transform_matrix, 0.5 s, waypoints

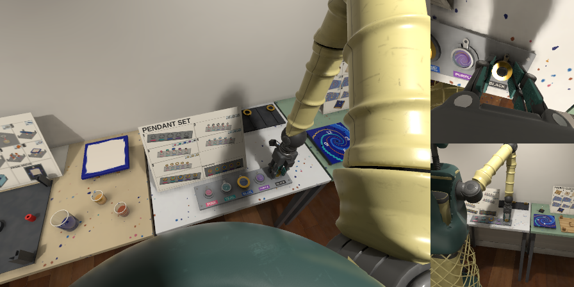R 498 -418 862, -2 3 -100, 2 -100 -3, 37. Base. Head -16 51. Camera 124 -20 1638, 60 -18 -78, -28 -96 0
matrix: 1.000 0.018 -0.016 0.498 0.018 -0.999 0.031 -0.418 -0.015 -0.031 -0.999 0.862; gripper: 0.037
base: 0.000 0.000 0.000
head: -0.282 0.892

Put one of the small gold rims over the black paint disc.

matrix: 1.000 0.018 -0.018 0.498 0.018 -1.000 0.025 -0.418 -0.017 -0.025 -1.000 0.860; gripper: 0.052
base: 0.000 0.000 0.001
